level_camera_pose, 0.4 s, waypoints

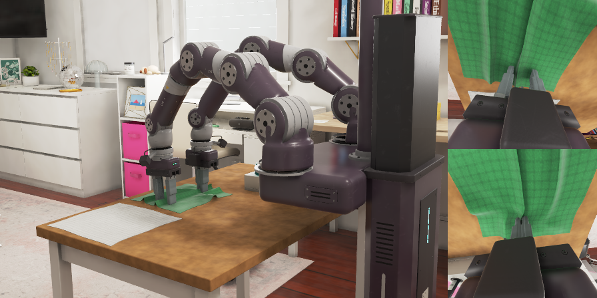R -75 451 1689, 0 100 0, -80 0 60, 2. L -177 449 1559, 6 100 -4, 80 -7 -60, 36. Base. Camera 465, 0 19 98, 100 2 0
R481613672500600500420500560002 L456612640506600496580493440036 B500500500

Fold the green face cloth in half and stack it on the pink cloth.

R481613672500600500420500560000 L456612640502600499580498440036
